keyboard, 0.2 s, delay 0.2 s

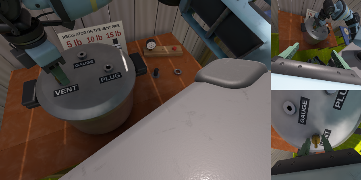R -217 290 232, 0 100 -1, 75 0 -66, 38. L -279 61 -94, 24 65 72, 95 -31 -3, 110. Base. Head -36 57. Camera 538, 0 84 54, 100 0 0

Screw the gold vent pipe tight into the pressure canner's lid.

R> q21
